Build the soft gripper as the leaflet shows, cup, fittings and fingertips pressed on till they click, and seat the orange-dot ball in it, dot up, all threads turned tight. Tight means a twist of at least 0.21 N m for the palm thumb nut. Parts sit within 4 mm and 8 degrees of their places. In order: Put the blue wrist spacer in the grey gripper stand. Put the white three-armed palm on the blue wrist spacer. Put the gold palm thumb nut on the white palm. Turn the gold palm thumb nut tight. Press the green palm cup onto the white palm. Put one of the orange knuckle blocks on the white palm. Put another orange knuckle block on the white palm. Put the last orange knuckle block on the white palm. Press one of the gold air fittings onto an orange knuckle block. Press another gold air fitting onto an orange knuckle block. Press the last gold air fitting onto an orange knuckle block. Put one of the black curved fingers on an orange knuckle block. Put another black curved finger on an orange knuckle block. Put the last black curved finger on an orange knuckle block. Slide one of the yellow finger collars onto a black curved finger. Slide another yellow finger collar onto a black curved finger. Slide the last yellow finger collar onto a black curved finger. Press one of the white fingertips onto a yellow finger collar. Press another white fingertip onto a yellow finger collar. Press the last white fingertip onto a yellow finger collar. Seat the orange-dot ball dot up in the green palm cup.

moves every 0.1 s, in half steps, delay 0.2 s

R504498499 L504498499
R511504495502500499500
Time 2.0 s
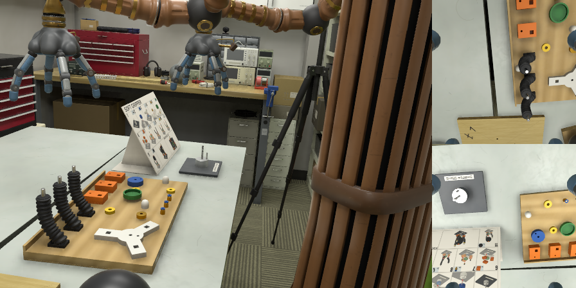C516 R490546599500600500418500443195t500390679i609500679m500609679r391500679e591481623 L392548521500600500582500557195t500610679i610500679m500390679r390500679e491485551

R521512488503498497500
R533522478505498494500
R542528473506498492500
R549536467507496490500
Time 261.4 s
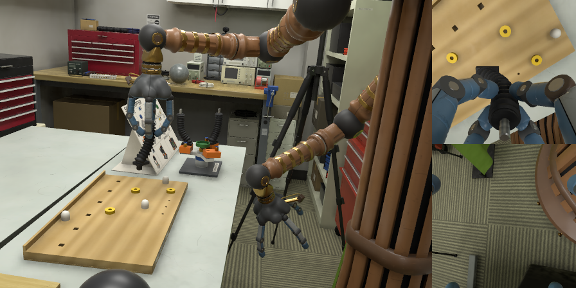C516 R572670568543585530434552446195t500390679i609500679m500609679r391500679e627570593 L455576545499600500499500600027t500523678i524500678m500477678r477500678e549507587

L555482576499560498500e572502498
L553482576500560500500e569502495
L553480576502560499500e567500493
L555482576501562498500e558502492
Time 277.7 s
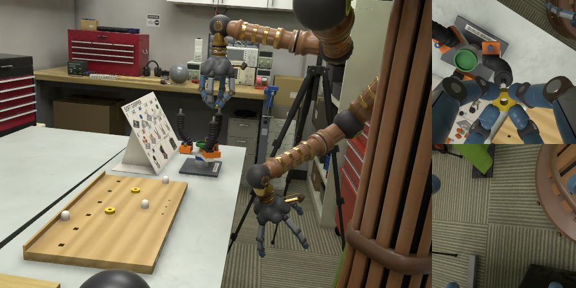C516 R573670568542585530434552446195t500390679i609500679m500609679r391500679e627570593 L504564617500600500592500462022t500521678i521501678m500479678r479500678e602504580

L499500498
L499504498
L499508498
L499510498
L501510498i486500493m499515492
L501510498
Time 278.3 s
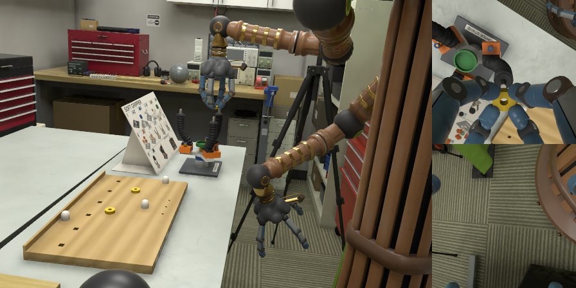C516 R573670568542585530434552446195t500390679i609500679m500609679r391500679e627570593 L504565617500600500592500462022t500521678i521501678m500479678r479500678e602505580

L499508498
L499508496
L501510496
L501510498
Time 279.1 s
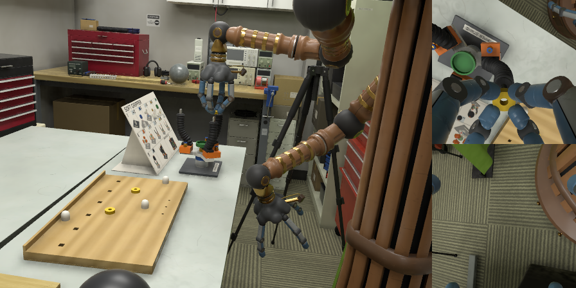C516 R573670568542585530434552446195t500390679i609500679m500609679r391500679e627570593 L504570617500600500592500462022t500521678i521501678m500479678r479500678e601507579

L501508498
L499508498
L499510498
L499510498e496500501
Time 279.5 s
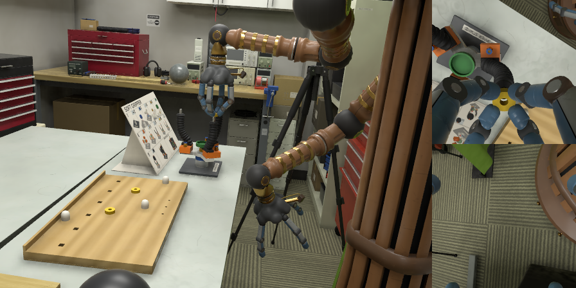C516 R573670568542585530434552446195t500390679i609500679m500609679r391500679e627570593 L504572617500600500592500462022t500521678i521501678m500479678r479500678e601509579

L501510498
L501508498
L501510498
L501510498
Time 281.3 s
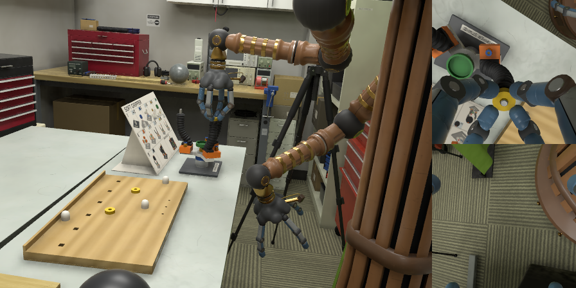C516 R573670568542585530434552446195t500390679i609500679m500609679r391500679e627570593 L504576617500600500592500462028t500524678i523501678m500476678r476500678e601510579

L467464464t500506501i506499501m500493501e475482515
L447488445r497500501e461500515
L433510434e450514514
L430522429t500501500e443522512
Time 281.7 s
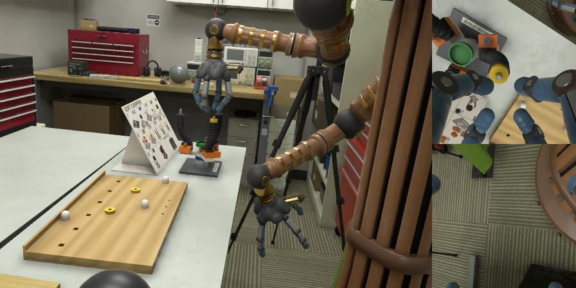C516 R573670568542586530434552446195t500390679i609500679m500609679r391500679e627570593 L499567611500600500592500462044t500532679i532500678m500468679r468500678e599506581

L430528429i501500500e438528509
L430532429e438528508
L431536428e435528506
L432538430e435528504
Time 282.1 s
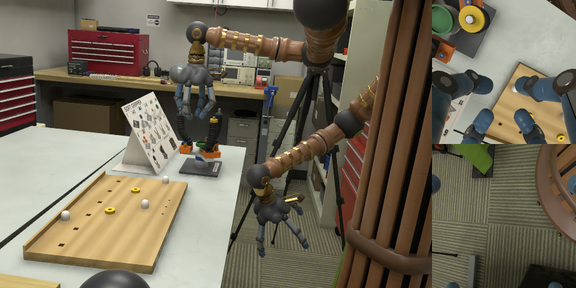C516 R572670568542585530434552446195t500390679i609500679m500609679r391500679e627570593 L483573596501600500592500462046t500533679i532500679m500467679r468500679e588510583

L435546433e435532500
L438552437e436536495
L440556436e437538491
L441556438e434538488
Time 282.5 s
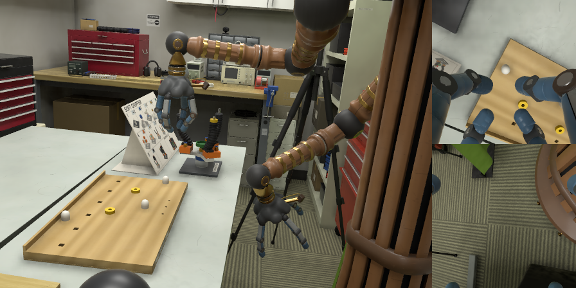C516 R572670568542586530434552446195t500390679i609500679m500609679r391500679e627570593 L470581583501600500592499462046t500533679i533500679m500467679r467500679e573516584

L441558440e437538485
L443560439e437536483
L446562443e440536480
L450562448e444536479
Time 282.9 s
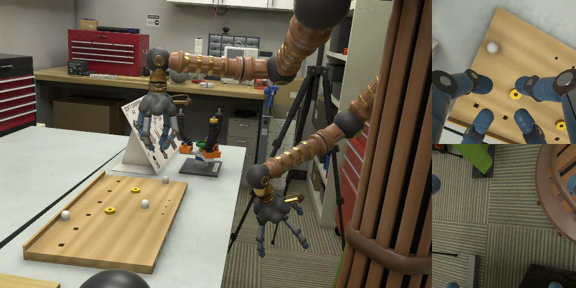C516 R572670568542585530434552446195t500390679i609500679m500609679r391500679e627570593 L456594570501600500592499462046t500533679i533500679m500467679r467500679e559524582

L459560458e454532478
L470556467e467530478
L482550480e480524483
L492546488e490522486
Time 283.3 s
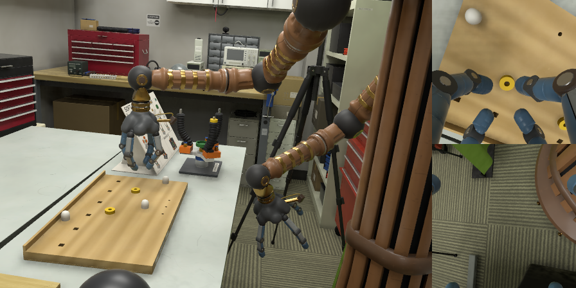C516 R572670568542585530434552446195t500390679i609500679m500609679r391500679e627570593 L443610557501600500592499462046t500533679i533500679m500467679r467500679e546532577

L499534496e497516490
L504524499
L504512501
hold
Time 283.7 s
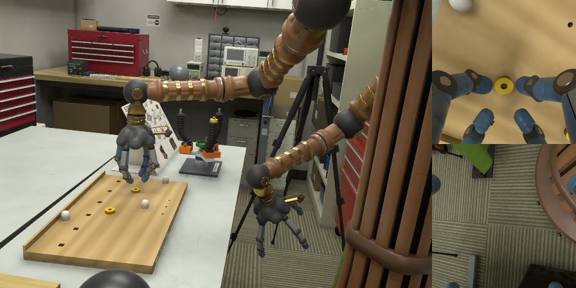C516 R572670568542585530434552446195t500390679i609500679m500609679r391500679e627570593 L441619555501600500592499462046t500533679i533500679m500467679r467500679e543536574

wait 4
L504496501
hold
hold
hold
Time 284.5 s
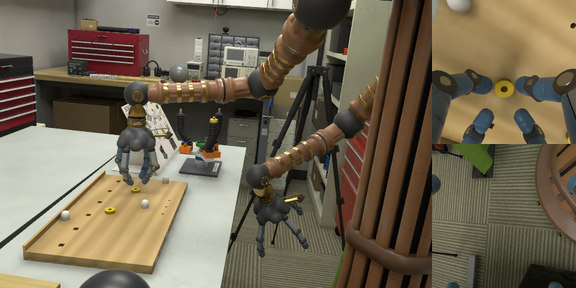C516 R572670568542585530434552446195t500390679i609500679m500609679r391500679e627570593 L441621556500600500592500462046t500533679i533500679m500467679r467500679e543537574

L499510498
L499524496
L501530498
L504530499
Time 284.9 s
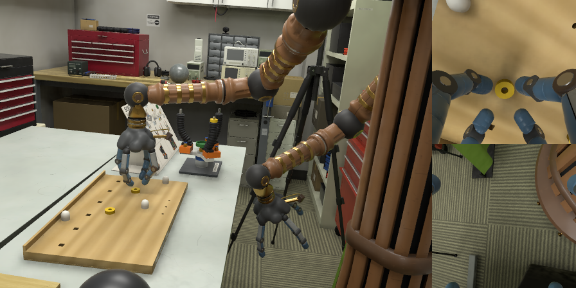C516 R572670568542585530434552446195t500390679i609500679m500609679r391500679e627570593 L441622556500600500592500462046t500533679i533500679m500467679r467500679e543538573

L503526497
L501518498
L502508499
hold
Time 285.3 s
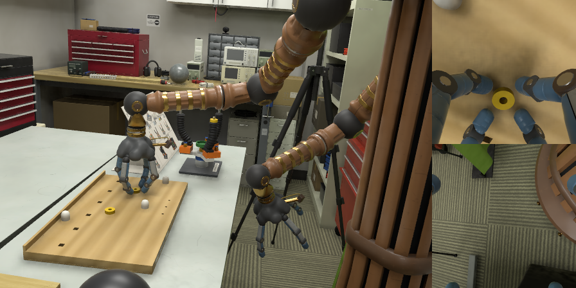C516 R572670568542585530434552446195t500390679i609500679m500609679r391500679e627570593 L441629555500600500592500462046t500533679i533500679m500467679r467500679e543541571

L502502501
Lm499499500r499499500
Lt500498500i498500500m499502500r502499500
Lt500492500i493500500m500507500r508499500
Lt500489500i489500500m500511500r511500500
Lt500492500i492500500m500508500r508500500
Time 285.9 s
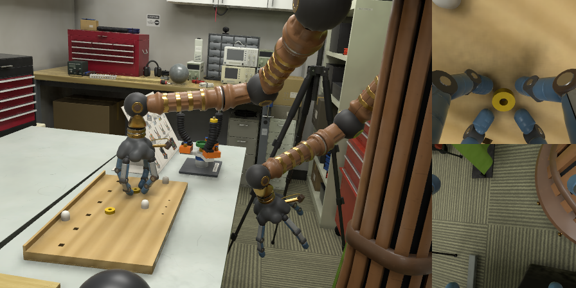C516 R572670568542585530434552446195t500390679i609500679m500609679r391500679e627570593 L441630555500600500592500462045t500532678i532500678m500468678r468500679e543541571

Lt500496498i493500497m500507497r507500497
Lt500492496i487500494m500513494r514500494
Lt500489494i484500491m500517491r517500491
hold
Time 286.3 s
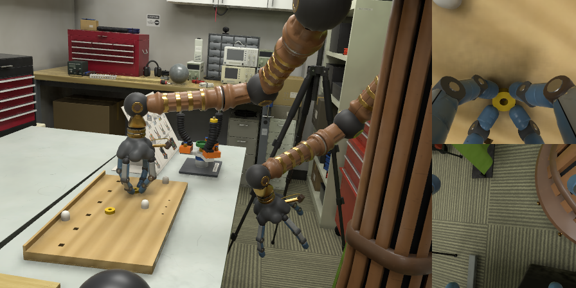C516 R572670568542585530434552446195t500390679i609500679m500609679r391500679e627570593 L441630555500600500592500462026t500522678i523500678m500477678r477500678e543541571

L502498499i486500493m500514493
L502494499
L502490499
L504484499e498490507
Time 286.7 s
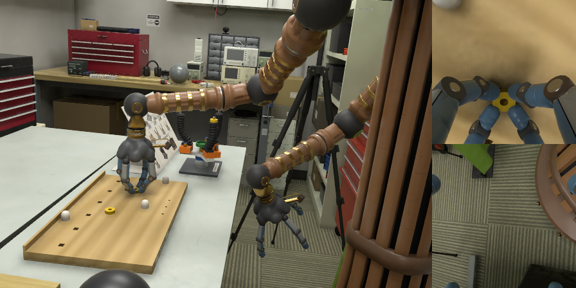C516 R572670568542585530434552446195t500390679i609500679m500609679r391500679e627570593 L441630555500600500592500462022t500521677i521500677m500479677r479500677e543541571

L504480499e498486509
L502472501
L506462505
L513454515
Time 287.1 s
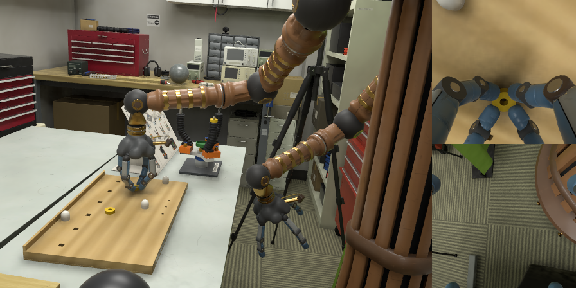C516 R572670568542585530434552446195t500390679i609500679m500609679r391500679e627570593 L441627555500600500592500462022t500521677i521500677m500479677r479500677e543540572

L523450529
L531448543
L538446553e538468522
L543444563e543462525
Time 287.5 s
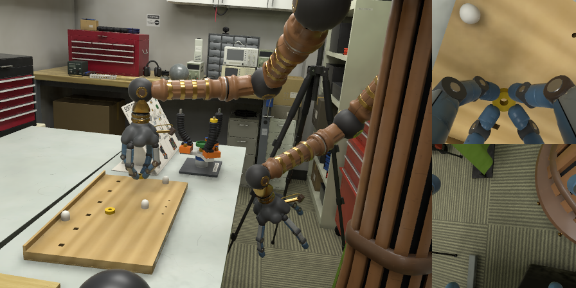C516 R572670568543585530434552446195t500390679i609500679m500609679r391500679e627570593 L444617560500600500592500462022t500521677i521500677m500479677r479500677e546536575

L548444572e548464522
L551448575e549464519
L553450574e546466516
L553450576e546466514
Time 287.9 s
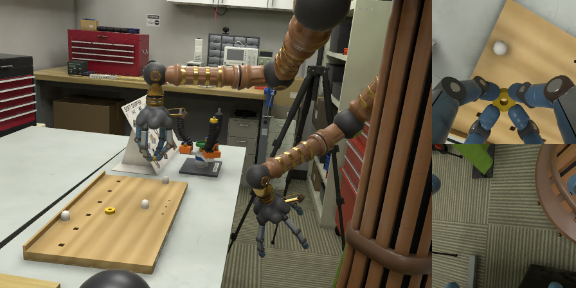C516 R572670568543585530434552446195t500390679i609500679m500609679r391500679e627570593 L453606573500600500592500462022t500521677i521500677m500479677r479500677e557529580

L553450576e543464513
L551450577e541464511
L551450577e536466510
L551450575e534466509
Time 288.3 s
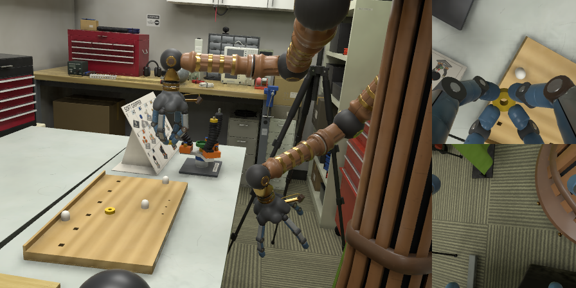C516 R572670568542585530434552446195t500390679i609500679m500609679r391500679e627570593 L465594592500600500592500462022t500521677i521500677m500479677r479500677e568521583

L553450574e531464508
L553452574e529466506
L551450575e524466505
L551450575e521464507
